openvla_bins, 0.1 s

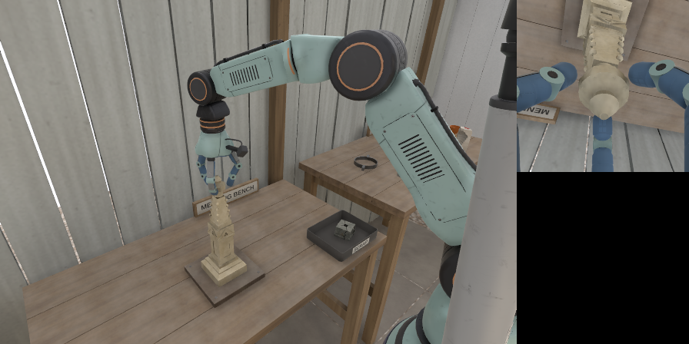R -106 31 802, 1 89 46, -92 19 -34, 47, tips 0 -32 147, 27 16 146, -28 16 146. Base. Camera 720, 0 -89 -46

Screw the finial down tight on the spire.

128 128 128 126 91 107 87 128 128 128 128 128 128 128 128 128 128 128 128
